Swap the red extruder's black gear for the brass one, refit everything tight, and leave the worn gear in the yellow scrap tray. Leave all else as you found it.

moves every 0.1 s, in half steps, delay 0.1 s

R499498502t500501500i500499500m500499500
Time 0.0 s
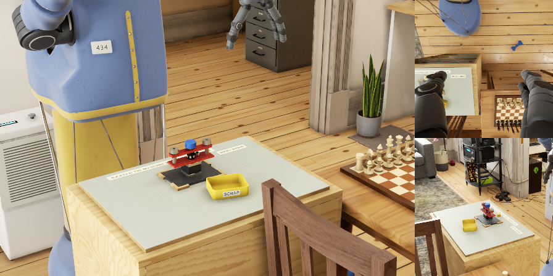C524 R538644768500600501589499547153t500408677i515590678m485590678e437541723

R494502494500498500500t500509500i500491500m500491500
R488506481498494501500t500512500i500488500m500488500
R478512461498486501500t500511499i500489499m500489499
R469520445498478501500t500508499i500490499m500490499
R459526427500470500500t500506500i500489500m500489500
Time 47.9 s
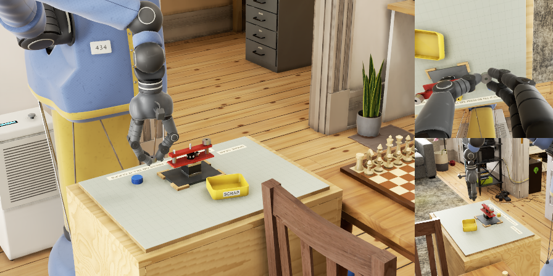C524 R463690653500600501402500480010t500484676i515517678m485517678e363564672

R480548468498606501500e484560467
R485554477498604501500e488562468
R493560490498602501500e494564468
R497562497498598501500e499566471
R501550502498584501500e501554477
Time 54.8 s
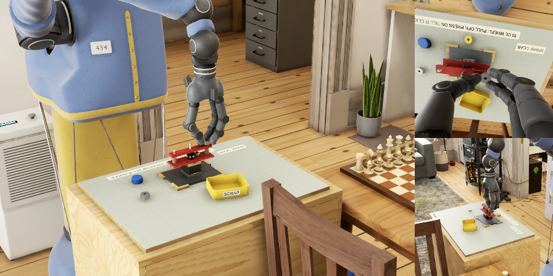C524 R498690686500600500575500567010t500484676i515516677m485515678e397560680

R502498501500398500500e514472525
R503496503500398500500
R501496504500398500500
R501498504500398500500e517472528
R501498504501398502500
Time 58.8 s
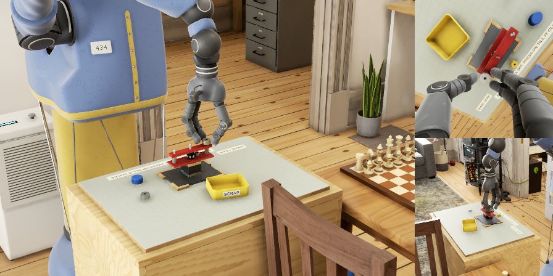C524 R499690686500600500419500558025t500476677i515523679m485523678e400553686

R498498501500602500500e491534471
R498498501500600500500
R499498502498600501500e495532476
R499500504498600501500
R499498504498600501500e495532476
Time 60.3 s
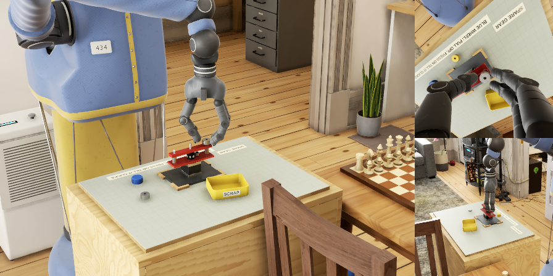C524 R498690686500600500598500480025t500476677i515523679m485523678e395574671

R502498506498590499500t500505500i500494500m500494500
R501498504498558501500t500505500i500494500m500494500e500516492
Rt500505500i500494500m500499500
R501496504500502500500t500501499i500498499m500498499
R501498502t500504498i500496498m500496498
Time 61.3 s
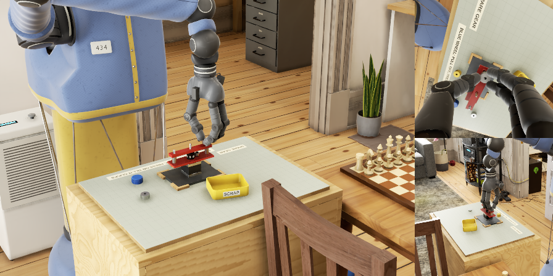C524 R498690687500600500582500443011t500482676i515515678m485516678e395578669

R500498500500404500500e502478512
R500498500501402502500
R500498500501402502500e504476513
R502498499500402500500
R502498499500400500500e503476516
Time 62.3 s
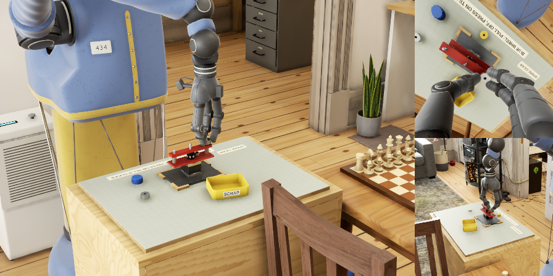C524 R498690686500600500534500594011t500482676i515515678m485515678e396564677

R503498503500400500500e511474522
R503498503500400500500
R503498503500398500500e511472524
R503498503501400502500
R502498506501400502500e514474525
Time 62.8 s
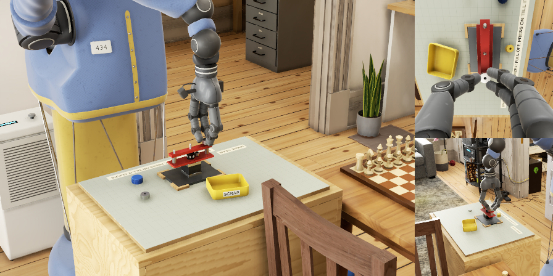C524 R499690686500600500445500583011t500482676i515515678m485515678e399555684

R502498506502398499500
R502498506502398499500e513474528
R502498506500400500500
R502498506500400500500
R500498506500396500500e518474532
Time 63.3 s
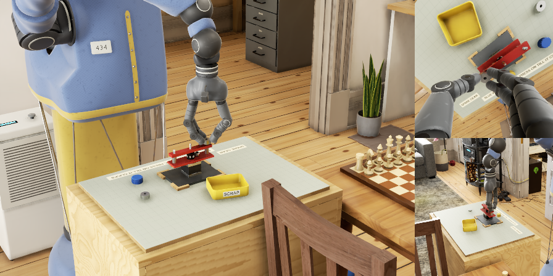C524 R500690686500600500401500515011t500482676i515515678m485515678e403547692

R500498506501394502500
R499498504501394502500e520472538
R499500504502396499500
R497498505500396500500
R497498503500394500500t500506498i500495498m500496499e522476539
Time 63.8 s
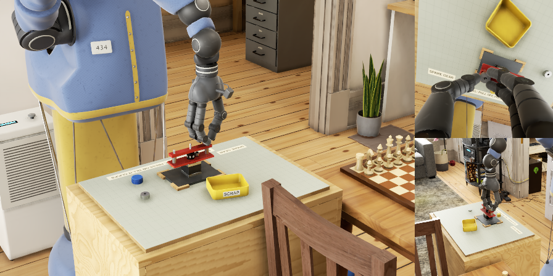C524 R499690687500600500439500421011t500483676i515515678m485515678e407539702

R497498503501394502500t500502500i500498500m500499500
R497498503501398502500t500499500i500501500m500501500
R499500502500430500500t500498500i500502500m500502500
R499500502500470500500t500497500i500503500m500503500
Rt500496500i500504500m500505500
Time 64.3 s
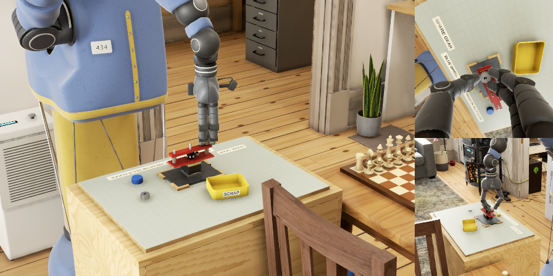C524 R499690687500600500515500401015t500481677i515518678m485517678e412533712

Rt500495500i500506500m500506500
Rt500497500
R502496501500504500500i500502500m500502500
R502496501500534500500e495510485
R503498503499574498500e474534441
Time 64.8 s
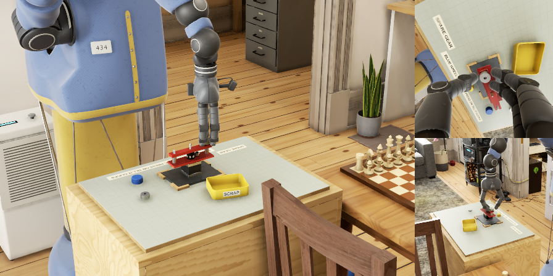C524 R499690687500600500515500401025t500476677i515524679m485523678e412533712

R503500503499596498500e455566399
R502500499500600500500
R502500499500600500500
R506496505498602501500
R504496505498604501500
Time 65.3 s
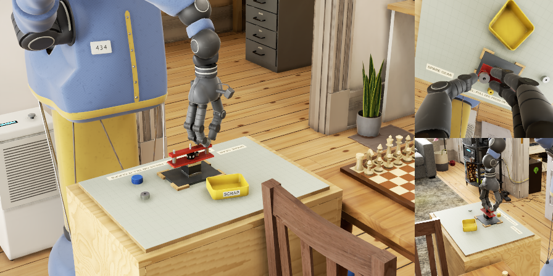C524 R499690687500600501431501427025t500476677i515523679m485523678e404544695

R502498501498604501500
R501498498500602500500
R500500500500602500500e491534469
R501498502498600501500
R501498502498600501500
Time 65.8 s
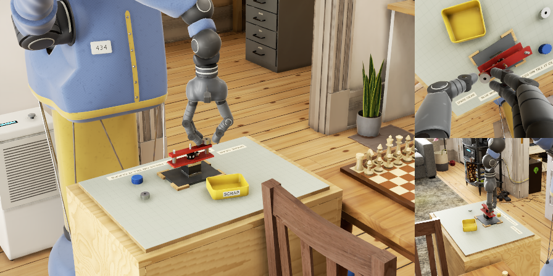C524 R499690686500600501401500514025t500476677i515523679m485523678e400553686

R500498500498602499500e491536469
R498500501499600498500
R499498502500600500500e492532475
R499498502500600500500
R501496502498600501500
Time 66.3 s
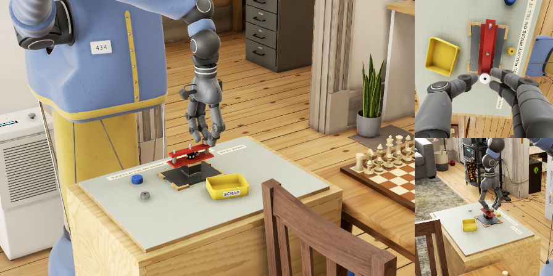C524 R499690686500600500453500588025t500476677i515523679m485523678e397562679

R499498502500600500500e498532480
R499498502500598500500e497514490
R499498502500592500500
R499498504498588501500e498520488
R499500504500592500500
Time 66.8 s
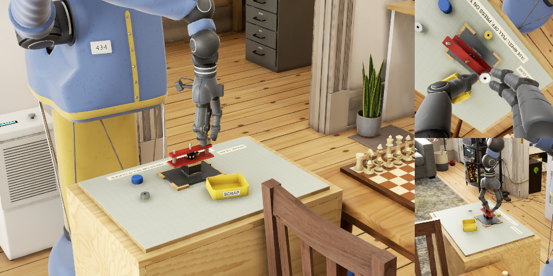C524 R498690686500600500539500592025t500476677i515523679m485523678e396567675

R499498504500596500500e497528484
R499498504500598500500
R499496504498598501500
R501496504498596501500e497526484
R501498504500596500500
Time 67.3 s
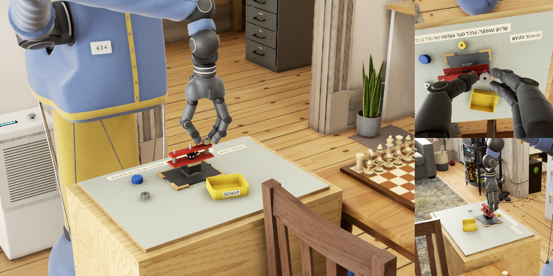C524 R498690686500600500596500528025t500476677i515523679m485523678e395574671

R502498506499596498500t500502500i500497500m500498500e498526486
R501500504499598498500t500505500i500494500m500495500
R502498506500596500500t500505500m500495500e503526489
R501498504500582500500t500505500i500494500m500495500
R504498505498544501500t500501500i500494500m500495500
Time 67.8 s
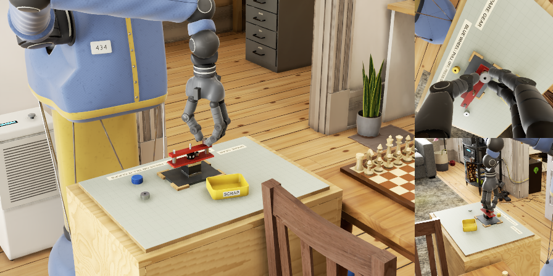C524 R498690686500600501583500444016t500480677i515518679m485519678e394581667

R501498504498514501500i500494500m500495500
Rt500502499i500498499m500499499
Rt500506498i500497498m500498499
R499498502500484500500t500509497i500495497m500496498
R499498502500448500500
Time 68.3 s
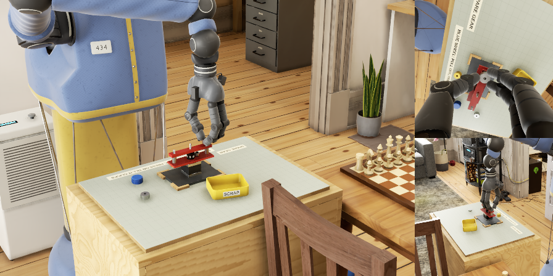C524 R498690687500600500576500435013t500481677i515515679m485517678e395582667

R500498500501418502500m500495498e500482508
R500498500501406502500i500494498m500494498
R502496499500404500500t500508497i500493498e502476512
R502498499500402500500
R502498499500402500500e502478512
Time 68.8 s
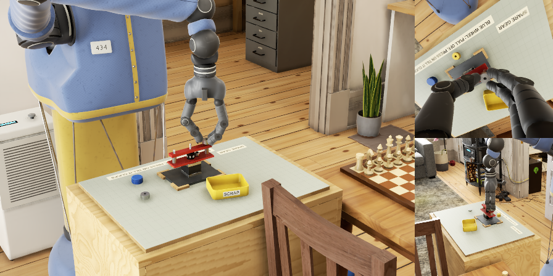C524 R498690686500600500600500506011t500482677i515515678m485516678e395577669

R502498499501402502500
R502498501501402502500e504476513
R502498501500400500500
R502498501500400500500e502476514
R502498501500398500500
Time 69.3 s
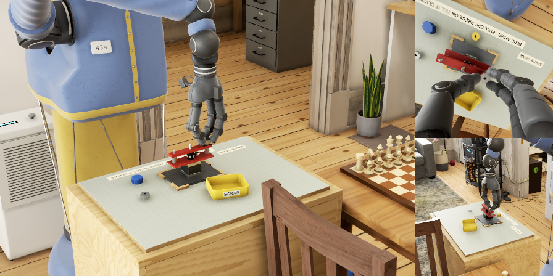C524 R498690686500600500556500583011t500482677i515515678m485515678e395570673

R502498501500398500500e508474519
R505498503501400502500
R503498503501400502500e510474520
R503498503500398500500
R503498503500398500500e508472520
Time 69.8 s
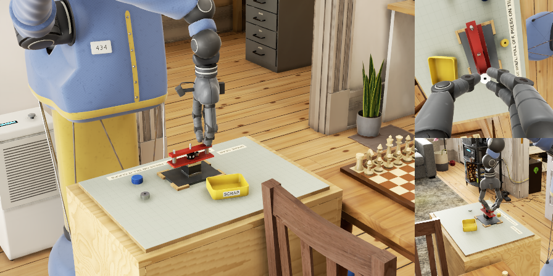C524 R499690686500600500467500594011t500482677i515515678m485515678e398562679

R503498503500400500500
R504498505500400500500e511472524
R502498506500398500500
R502498506501398502500e513472528
R502498506501400502500
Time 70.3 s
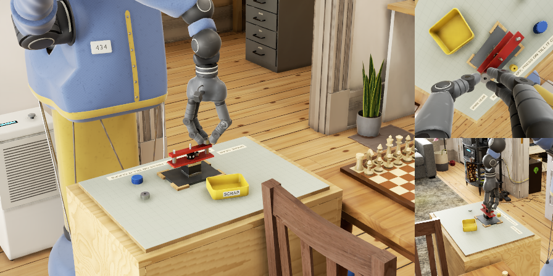C524 R499690686500600500408500538011t500482676i515515679m485516678e400554685

R500498506500400500500e513474528
R499498504502400499500
R499498504502398499500e513474529
R499498504500396500500
R497498505500394500500
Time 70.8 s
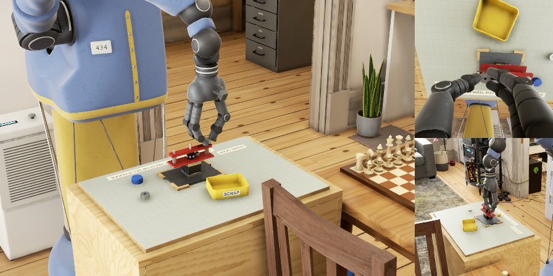C524 R499690687500600500420500440011t500482676i515515679m485516678e403546694

R497498505501394502500i500493497
R497500503501394502500t500503499i500497499m500498499e522474537
R499498502500394500500t500499500i500501500m500501500
R497498503500414500500t500498500i500502500m500502500
R499498502500456500500t500497500i500503500m500503500
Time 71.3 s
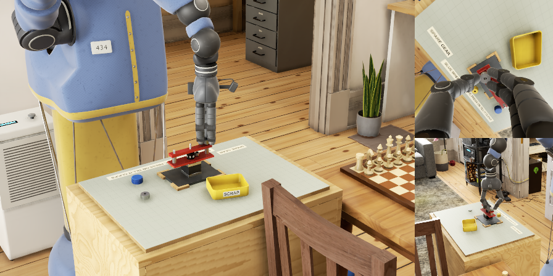C524 R499690687500600500504500400013t500481677i515516679m485516678e408538704

R501500502500488500500t500497500i500503500m500504500
Rt500495500i500506500m500506500
R501498502t500497500i500505499
Rm500503500
R501496504500520500500i500501500m500501500e491520471
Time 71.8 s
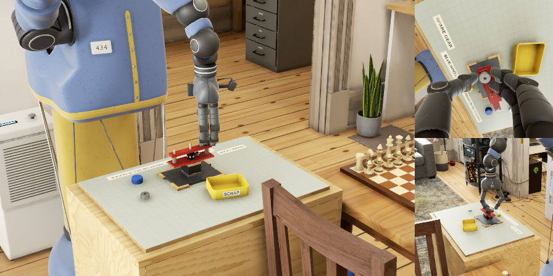C524 R499690687500600500515500401025t500476677i515523678m485523678e409536706

R503498503500560500500e479540446
R502500501500592500500
R502498501500604500500
R505496503498604501500
R503498503498604501500
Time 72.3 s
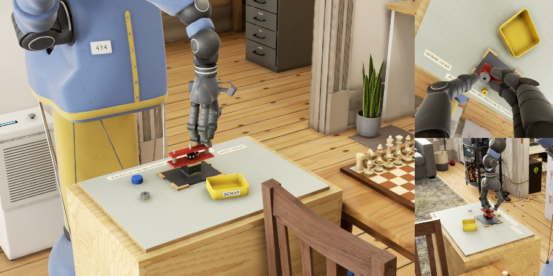C524 R499690687500600501450501413025t500476677i515524678m485523678e404544696

R503498503498602501500e492532467
R502498499499602498500
R502498499499602498500
R502498499500600500500e496532472
R502498499498600501500
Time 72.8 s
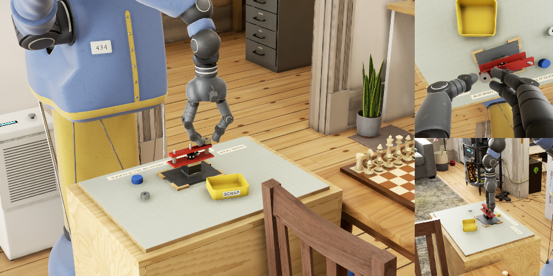C524 R499690686501600501400501490025t500476677i515523678m485523678e400553686

R501498502498600501500
R499498502500600500500e494536473
R500498500500600500500
R500498500498600501500
R499498502498602501500e495534476
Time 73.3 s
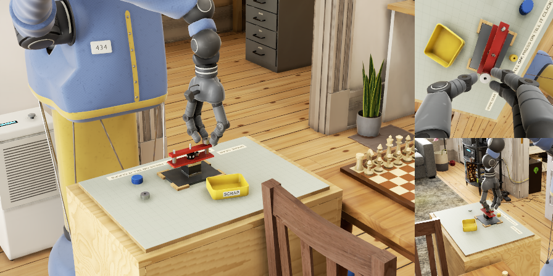C524 R499690686500600500426500567025t500476677i515523678m485523678e398560680

R499498502500598500500
R499498502500592500500e494528481
R501498502500588500500e500512492
R499498502498590501500
R499498504498596501500e498522486
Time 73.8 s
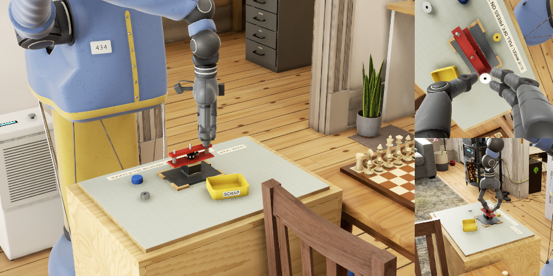C524 R499690685500600500513500599025t500476677i515523678m485523678e396567675

R499498504499600498500
R499498504500602500500e495530483
R499498504500600500500
R499498504498598501500e500528485
R499498504498596501500
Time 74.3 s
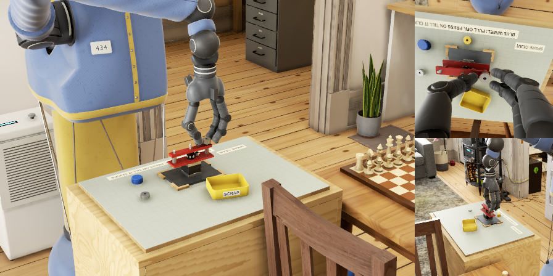C524 R498690686500600500587500549025t500476677i515523678m485523678e395573671

R502498506500596500500e500528485
R501498504499598498500
R502498506499598498500t500505500i500494500m500495500e498526488
R502498506500596500500
R502496506500588500500t500505500i500494500m500495500
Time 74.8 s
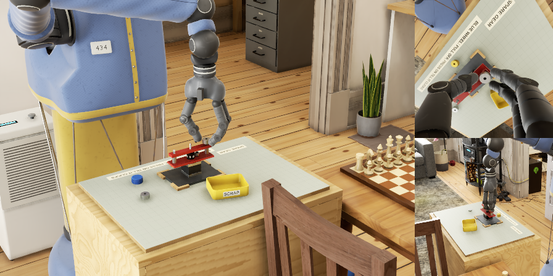C524 R498690686500600500593500463021t500478677i515521679m485521678e394580668

R501498504500556500500t500501500i500494500m500495500
R501498502500522500500i500494500m500495500
Rt500502499i500498499m500499500
R501498504t500506498i500498498m500499499
R501498504498492501500t500509497i500496497m500497498
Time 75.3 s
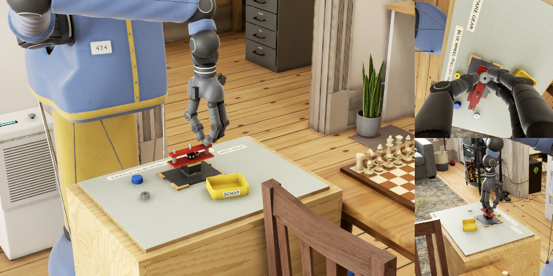C524 R498690686500600501575500434014t500480677i515516679m485517678e394584666

R501498502498460501500t500509497i500494498m500496498e502488506
R500498500500424500500i500494498m500495498
R500496500500406500500e499478509
R500498500501402502500
R502498499501404502500m500496499e504478511
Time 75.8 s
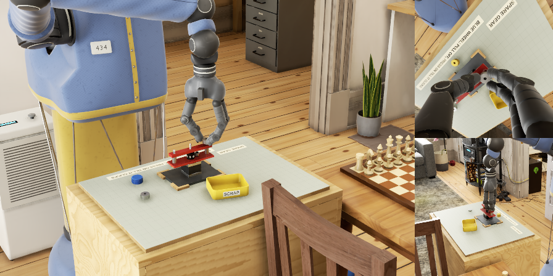C524 R498690686500600500597500474012t500482676i515516678m485516677e394580668

R502498499500404500500
R502498499500402500500e499478511
R502498499500402500500
R502498501500400500500e504476513
R502498501501400502500
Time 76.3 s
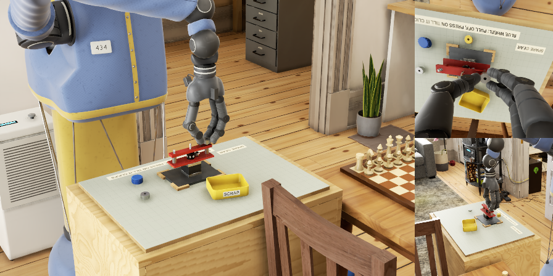C524 R498690686500600500580500560012t500482676i515515678m485516678e395573671

R504498501501400502500e507474517
R505498503500400500500
R503498503500398500500e505474517
R503498503500398500500
R503498503500400500500e508474520
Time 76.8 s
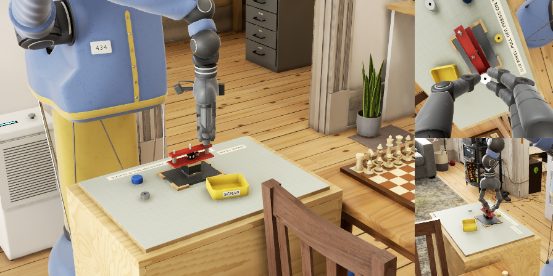C524 R499690685500600500490500600011t500482676i515516678m485516678e397565676

R503498503500400500500
R504498505501400502500e511472522
R504498505501398502500
R502498506500398500500e511472524
R502498506500400500500
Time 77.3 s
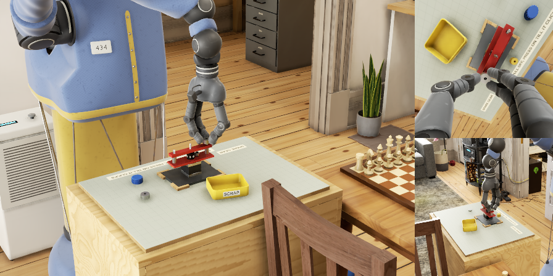C524 R499690686500600500414500551011t500482676i515516678m485516678e399557682

R500498506500400500500
R499498504500398500500e510474526
R499498504502398501500
R499498504501398502500e515472529
R499498504500396500500
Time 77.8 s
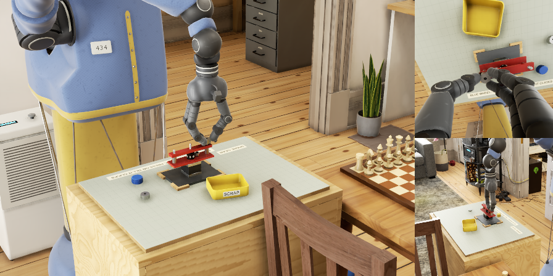C524 R500690687500600500408500461011t500483676i515516678m485516678e402549690

R497498505500396500500e514472531
R497498503502396499500
R497498503501394502500e517474537
R497498503501394502500
R499498502500406500500e519476534
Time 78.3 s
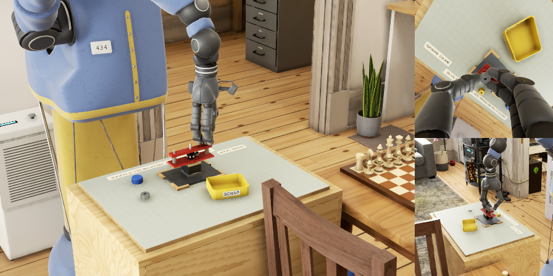C524 R499690687500600500480500402011t500482676i515516678m485516678e406541700

R498498501500442500500
hold
R501500502500498500500
hold
Rt500505498i500496499m500497499
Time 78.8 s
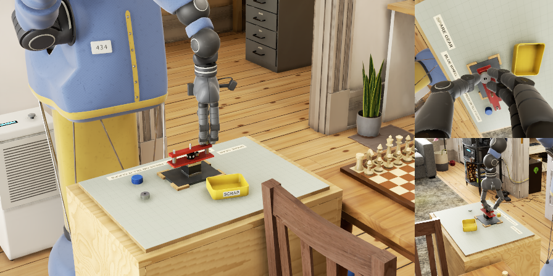C524 R499690687500600500516500401011t500482676i515516678m485516678e408537705

R501498502t500501500i500499500m500499500
Rt500499500i500501500m500501500
Rt500498500i500502500m500503500
Rt500497500i500504500m500504500
Rt500497500
hold
Ri500502500m500501500
R501498504500510500500t500498500i500503500m500503500e494516481
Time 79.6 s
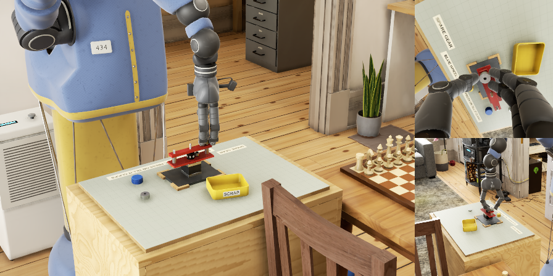C524 R499690687500600500515500401019t500478677i515520678m485520678e408537705

R503498503500546500500e480538448
R502498501500580500500
R502498499500598500500
R503498503498600501500
R504498505498600501500
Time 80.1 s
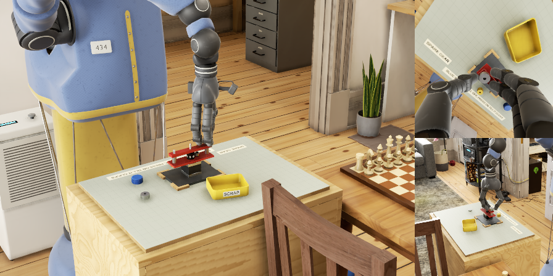C524 R499690687500600501466501406025t500476677i515523678m485523678e404544695

R503498503498600499500e492534467
R504498499499602498500
R502498499500602500500
R502498499500600500500e496534472
R502498501498600501500
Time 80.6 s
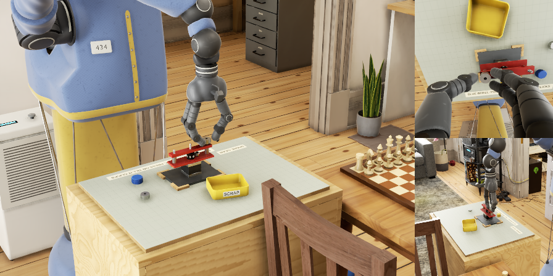C524 R499690687500600500404500472025t500476677i515523678m485523678e400553686

R501498502498600501500
R499500502500600500500e492534473
R498498501500600500500
R500498500498602501500
R500498500498602501500e495534476
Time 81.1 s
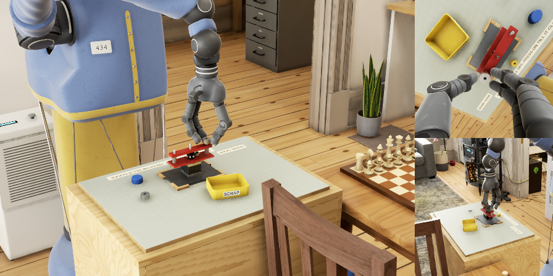C524 R499690686500600501420500560025t500476677i515523678m485523678e398561679

R499498502500600500500
R499498502500594500500e496518487
R498498501498588501500e500510494
R499496502498588501500
R499498502500594500500e495528483
